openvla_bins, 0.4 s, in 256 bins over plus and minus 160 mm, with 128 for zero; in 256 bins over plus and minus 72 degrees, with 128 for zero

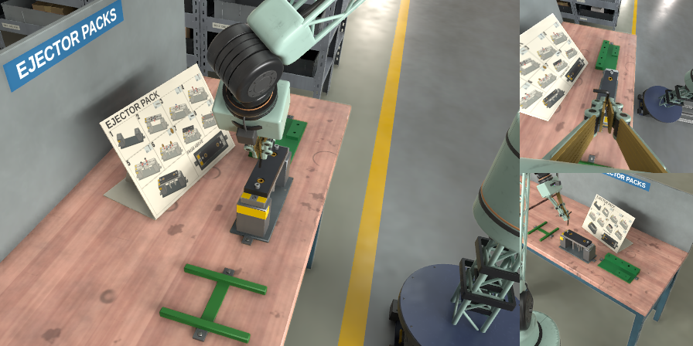R 1 -53 983, 7 31 95, 97 19 -13, 5. Camera 821, 6 -78 -63

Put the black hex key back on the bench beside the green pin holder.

156 84 159 101 127 137 0
